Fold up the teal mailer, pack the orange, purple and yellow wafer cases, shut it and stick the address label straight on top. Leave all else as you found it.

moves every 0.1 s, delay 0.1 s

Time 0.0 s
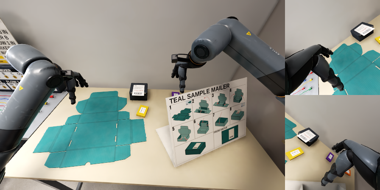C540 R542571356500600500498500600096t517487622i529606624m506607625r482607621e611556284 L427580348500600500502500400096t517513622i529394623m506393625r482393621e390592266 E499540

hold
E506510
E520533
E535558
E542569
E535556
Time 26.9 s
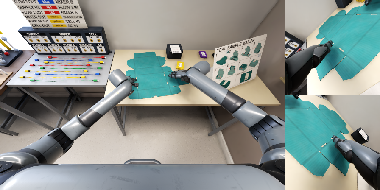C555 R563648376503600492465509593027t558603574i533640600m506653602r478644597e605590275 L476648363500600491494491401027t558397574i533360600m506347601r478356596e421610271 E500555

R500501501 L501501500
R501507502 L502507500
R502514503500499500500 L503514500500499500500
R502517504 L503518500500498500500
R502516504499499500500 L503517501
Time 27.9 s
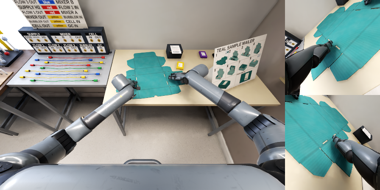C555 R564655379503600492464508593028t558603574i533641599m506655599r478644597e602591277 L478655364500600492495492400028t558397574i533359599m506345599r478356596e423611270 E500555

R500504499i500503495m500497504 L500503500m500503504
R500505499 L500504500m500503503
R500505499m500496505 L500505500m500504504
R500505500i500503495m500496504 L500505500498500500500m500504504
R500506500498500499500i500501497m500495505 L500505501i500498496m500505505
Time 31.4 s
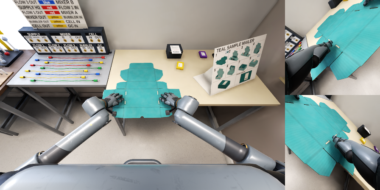C555 R542656333502600496479504598029t558603574i533643596m506653601r478644597e606603244 L455656332499600496479496402029t558397574i533357597m506347601r478356597e399607237 E500555

hold
Rm500485514 Lm500515514
L497507498
R500507497 L497507498494500501500
R496507492494501500500 L493508497494501501500m500515514
R492507487494502500500 L489508495495501501500
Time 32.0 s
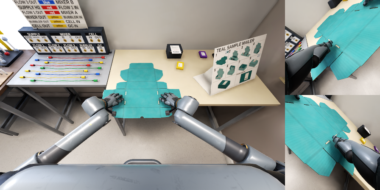C555 R541656332501600496480504598029t558603574i533643596m506653601r478644597e606603243 L454656332499600496478496403028t558397574i533357596m506347601r478356597e397606236 E500555

R494507488494502499500 L491508495
Rm500485514 Lm500515514
L496508498494499501500
R500508498 Lm500514514
hold
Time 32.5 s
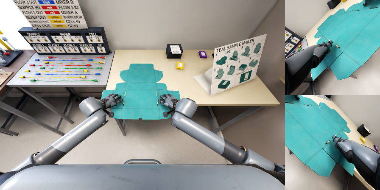C555 R539655330501600496481505598028t558603574i533643596m506652602r478644597e605604242 L453656331499600496476496403028t558397574i533357596m506347602r478356597e396605235 E500555

R500507497 L497507499
R500501497 L497501499m500514513
R500494498 L497494499m500513513
R501489498m500488511 L497489499m500513512
R499487496m500489509 L496487502497500500500m500512510
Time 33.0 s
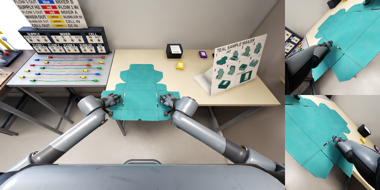C555 R540652328502600493481507598024t558603574i533643596m506644611r478644597e606603242 L452653330498600494477493403024t558397574i533357597m506355611r478356597e396604235 E500555

R486490486498499500500m500493506 L488492514500505499500m500507506
R473493475500498500500m500504497 L479498526504510497500m500498498
R466496469501498500500m500510491 L474502533506513496500m500489491
R464497468500498500500m500511490 L473503535507514496500m500489489
R465497469500497500500m500509491 L473503536508513496500
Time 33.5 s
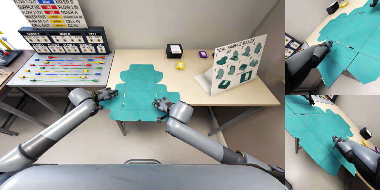C555 R526649316502600493478507597025t558603574i533643596m506647608r478644597e602607239 L442651343502600500459501409026t558397574i533357597m506352608r478356597e389597242 E500555

R466497469501497501500m500506494 L475503536508513496500m500497496
R466498469501498501500e485510495 L476504536508513497500m500495495
R466501470500498500500 L477505535508513497500
R466508475500498500500m500501499 L480508534507513497500
R468515481 L483511534507513497500m500497496
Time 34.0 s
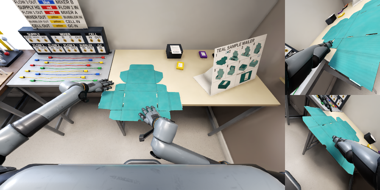C555 R508649300502600495474506596028t558603574i533643596m506653602r478644597e592614237 L430654363510599513438516423027t558397574i533357597m506349605r478356597e386588257 E500555

R481517490 L487513532508513497500m500496495
R494516497 L490514531508513497500m500497496
R500513499 L492514530507514498500
R501510500 L494514529507513498500
R501509500 L496516524506511498500m500498498
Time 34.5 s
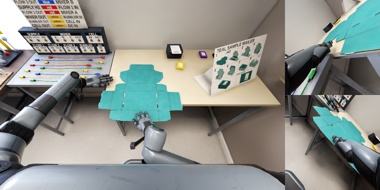C555 R502657297502600495474505596029t558603574i533643596m506654600r478644597e588615235 L424661380520595522423529444028t558397574i533357597m506349604r478356597e399593275 E500555

R501508500 L498518518504508498500m500497497
R500506500m500499501 L504515512502506499500
R500504500 L516508505501503500500m500498497
L524503501500502501500m500501500
Rm500498502 L527502499m500500499
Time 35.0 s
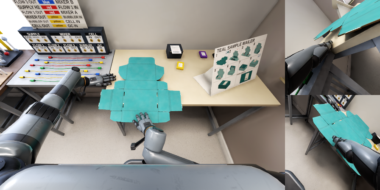C555 R502659297501600495474505596029t558603574i533643596m506654600r478644597e589615235 L431666386526593524419535454029t558397574i533356595m506347602r478356597e412592288 E500555

L528503500499501501500m500501500
L528503501499501501500m500499498
L524503501
Rm500498502 L513503499499501502500i500501501
Lm500499497
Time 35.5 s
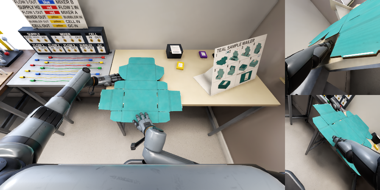C555 R502659297501600495474505596029t558603574i533643596m506653601r478644597e589615235 L443666387526593524418535455029t558397574i533357596m506347602r478356597e413595286 E500555

Rm500498502 Lm500499497
Rm500498503 Li500501501m500499497
Rm500497503 Lm500499496
Rm500498503 Lm500498495
R500500499 Lm500498494
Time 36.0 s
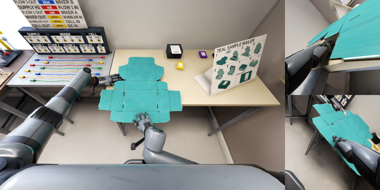C555 R502659297501600495474505596028t558603574i533643596m506652602r478644597e589615235 L443666387526594524418534455029t558397574i533357596m506346600r478356597e413595286 E500555

L499502500500500501500i500502502m500500499
Rm500499501 Lm500500501
Rm500499500 Li500503503m500499501
Rm500499500 Lm500501502
R500500500m500499500 Lm500502504
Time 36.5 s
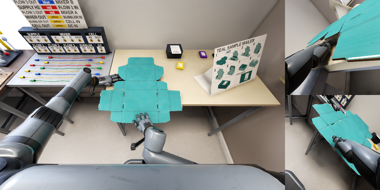C555 R502659297501600495474505596028t558603574i533643596m506652602r478644597e589615235 L443666387526594524418534455030t558397574i533357595m506345598r478356597e414595286 E500555

R500493500m500499502 Li500503504
R500484501m500498503e501500505
R497484508505500501500m500499502 Lt499500500
R494490517512499503500m500501499 Lm500502502
R487496526514498505500m500502498 Li499504504
